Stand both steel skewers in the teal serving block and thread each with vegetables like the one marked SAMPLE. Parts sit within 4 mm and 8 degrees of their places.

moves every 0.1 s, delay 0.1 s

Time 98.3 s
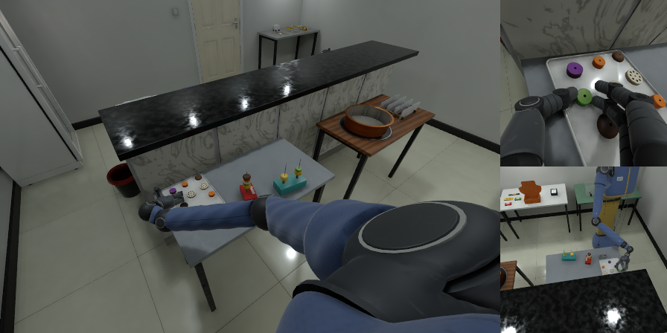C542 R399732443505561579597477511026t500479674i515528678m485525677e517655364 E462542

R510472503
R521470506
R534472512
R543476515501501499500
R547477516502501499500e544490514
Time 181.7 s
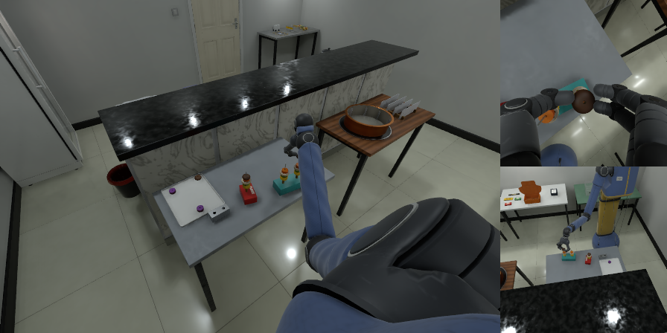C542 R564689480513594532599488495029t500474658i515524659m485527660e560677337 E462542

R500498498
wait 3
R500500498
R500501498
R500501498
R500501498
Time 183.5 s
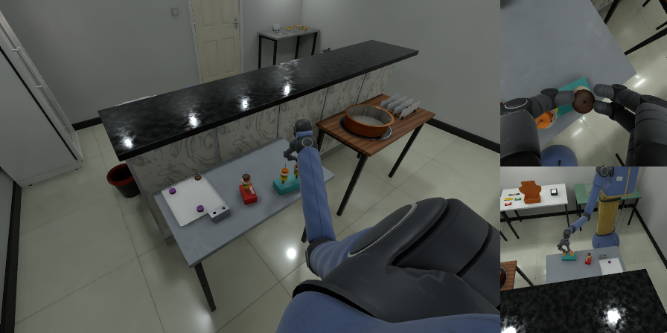C542 R564697479512594532599488495029t500474658i515524659m485527660e560678335 E462542

R500508498
R500503498
hold
hold
Rt500502500m500498500
R500499498t500501500m500499500
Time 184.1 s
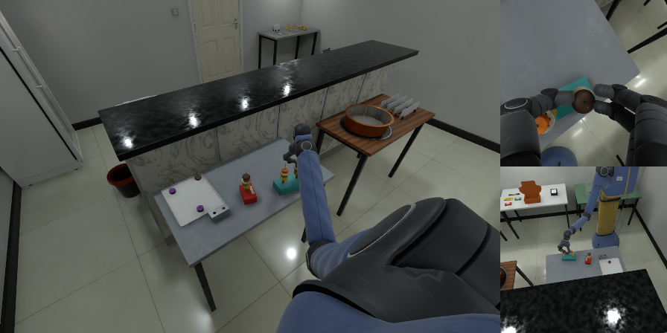C542 R564700479512594532599488495029t500474658i515524659m485527660e560679333 E462542

Rt500499500i500501500m500501500
R500497499t500497500i500503500m500502500
Rt500496500i500504500m500504500
R500496498t500495500i500506500
R499490494503500499500t500496500
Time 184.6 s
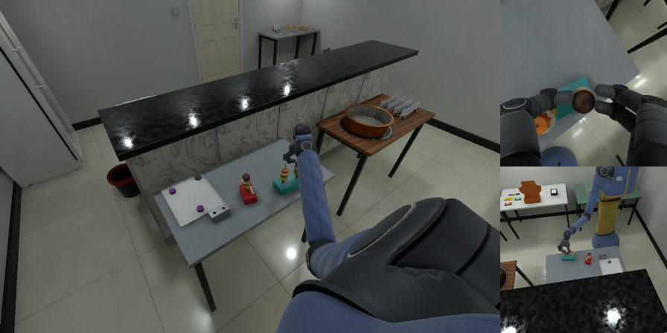C542 R564700479512594532599488495034t500472658i515527659m485529660e560679333 E462542

R499482490506500499500
R498473486509500499500i500501501
R495469485511499499500
R484478489509498499500t500499500
R472489495506498500500
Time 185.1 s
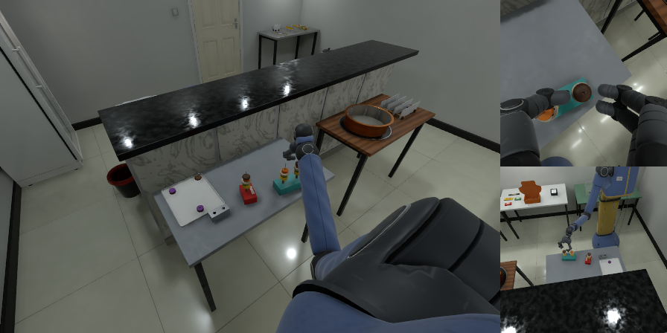C542 R562689474514588546599487495041t500468658i515531660m485531660e564683324 E462542

R460498501503497500500
R452504504502495500500
R448506504502495501500
R446506503502495501500
R446504504502495501500
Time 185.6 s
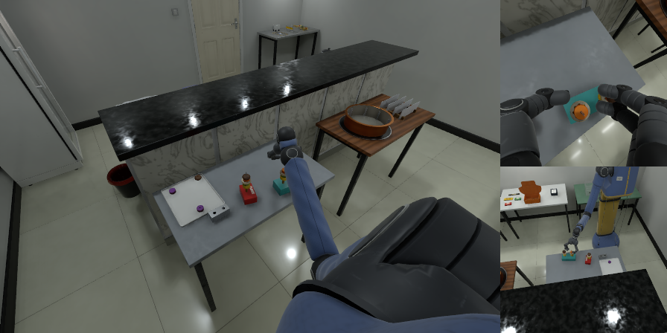C542 R540690475511586551599488500042t500467658i515531660m485531660e563683324 E462542

R446504504502494501500
R446505504502494501500
R446505504502495501500e486497512
R446505505502495501500e486496513
R447507505502494501500
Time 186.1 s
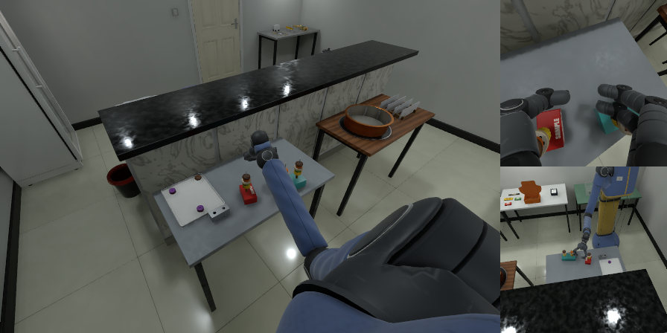C542 R510693478505584554599488509042t500467658i515531660m485531660e559681330 E462542

R446507504502494501500
R447510503502494501500
R448512504502495501500
R448514504502495501500
R448515504502494502500
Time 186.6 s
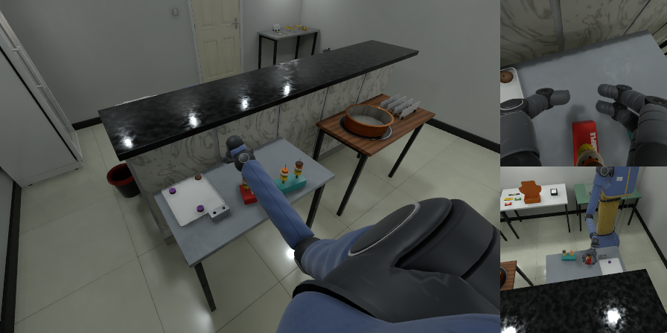C542 R480700481500582557598487518042t500467658i515531660m485531660e550678338 E462542

R449516504502494502500e475495509
R448517503503494501500e476493511
R450516504503495501500e473492511
R449517503502495501500e469492510
R449516504502494501500e467491510
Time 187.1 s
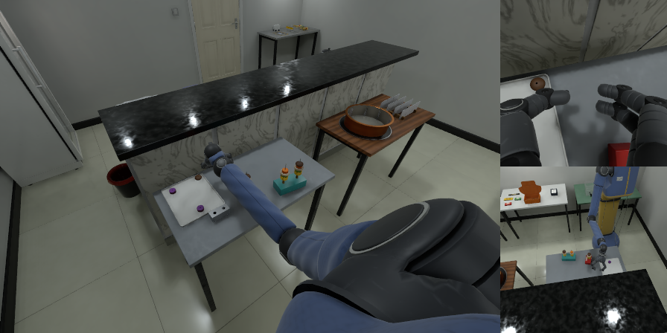C542 R449711485493579560595488528042t500467658i515531660m485531660e535673345 E462542

R448517503502494501500e465490510
R450517503502495501500e465488510
R453515503502495501500
R460512503502495501500
R470508501
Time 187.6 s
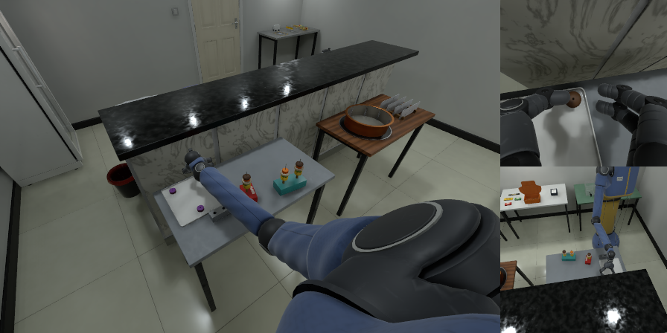C542 R422721487486577562592487537042t500467658i515531660m485531660e518667350 E462542

R482505500501498501500
R492501499
R498499498
hold
hold
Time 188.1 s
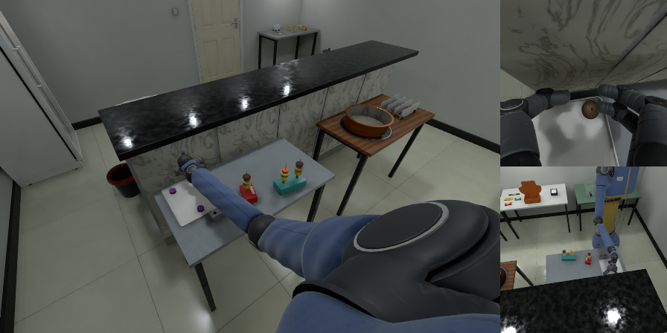C542 R415723488484577562591487539042t500467658i515531660m485531660e514666350 E462542

hold
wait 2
R500503498
R501510497
R501515497
R501516497
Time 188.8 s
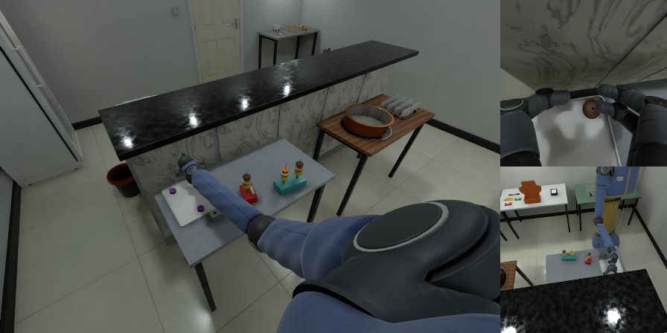C542 R415726488484577562591488539042t500467658i515531660m485531660e514666350 E462542

R501514498
R501509498e498497504
hold
R501500499
hold
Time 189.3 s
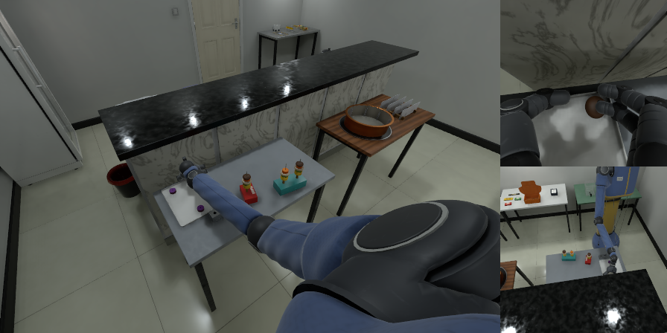C542 R415733487484577562591487539042t500467658i515531660m485531659e514667349 E462542

R500499499m500501501
hold
hold
R499499493m500502502
R498499488
R497499486
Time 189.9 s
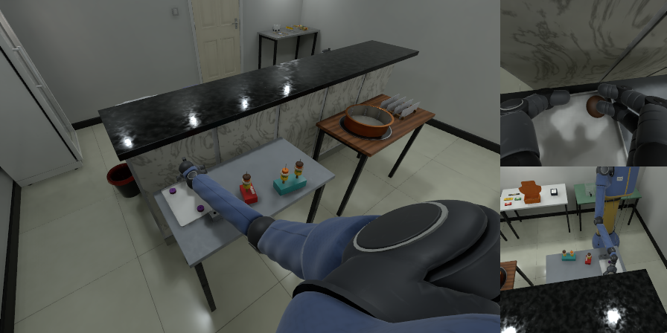C542 R415732486484577562591487539042t500467658i515531660m485532660e514667349 E462542

R497499488
R498500492m500499500
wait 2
R500499499500500500500m500499501
R500498499m500498501
R500492499m500498500
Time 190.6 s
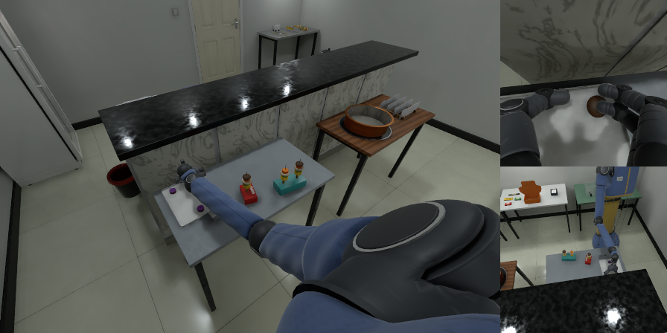C542 R414733482484577562591487539043t500467658i515531660m485533660e515669347 E462542

R500485499
R502483500498501499500
R504487500496503498500m500500499
R506491501493505497500
R509496502490506496500m500501500
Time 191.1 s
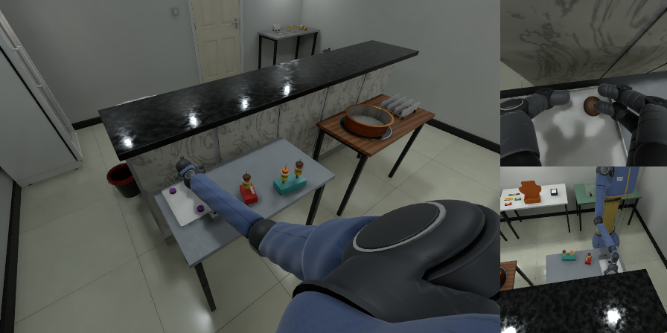C542 R415727482486579560592487538042t500467658i515531660m485531660e514668348 E462542

R509498503488507496500
R509498502488507496500
R506497500491505496500
R504497499495503497500
hold
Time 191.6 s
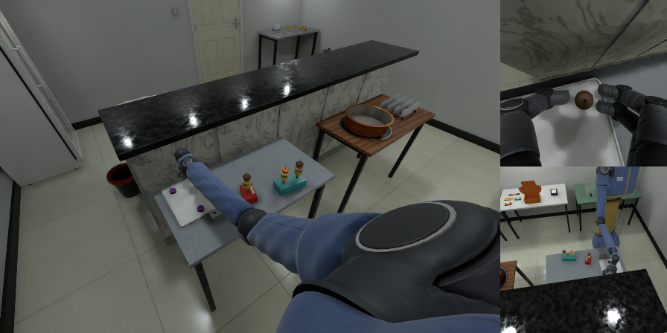C542 R420727483498590544595487530042t500467658i515531660m485532660e505661353 E462542

hold
R501498499
hold
hold
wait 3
R500498499
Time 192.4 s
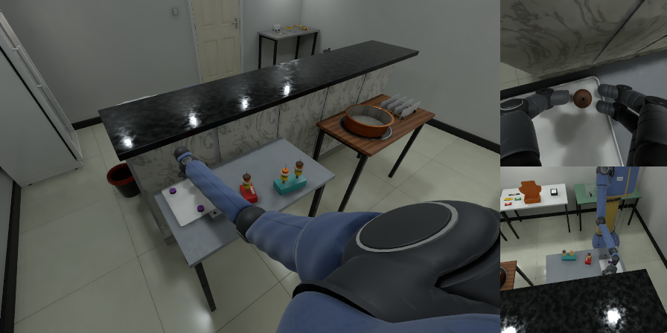C542 R421727483500590543595486529042t500467658i515531660m485532660e504660354 E462542

R500498500
hold
hold
hold
R502504499t500501501m500499500
R503510500
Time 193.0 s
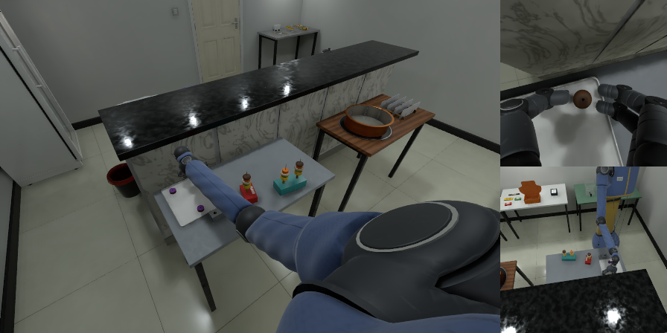C542 R421727484500590543595486529042t500467658i515531660m485532660e504660354 E462542

R502515500
R501516500500500500500
R500513499
R500508498
hold
